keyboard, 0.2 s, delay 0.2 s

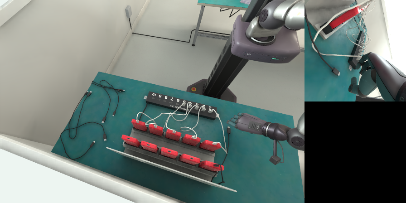R 372 681 213, 6 89 44, -95 -9 30, 14, tips 17 27 107, 17 67 108, 7 44 74, -10 40 66, -21 39 60. Base. Camera 754, -5 89 45, 100 6 0

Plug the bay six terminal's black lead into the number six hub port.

-
